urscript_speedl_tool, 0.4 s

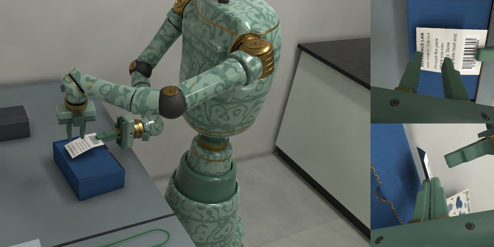R -191 825 1194, -83 1 -55, -1 -100 -1, 0. L -259 786 1142, -6 98 17, 93 -1 37, 28. Base. Camera 945, 6 52 85, 99 -12 0

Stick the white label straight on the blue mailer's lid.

speedl(in_tool([-0.001, -0.053, -0.003, 0.55, 0.00, 0.00]), a=5) # right
rq_move(254) # right
speedl(in_tool([0.001, 0.017, 0.065, 0.08, 0.00, -0.47]), a=5) # left
rq_move(189) # left
set_base([0.000, 0.000, 0.000])
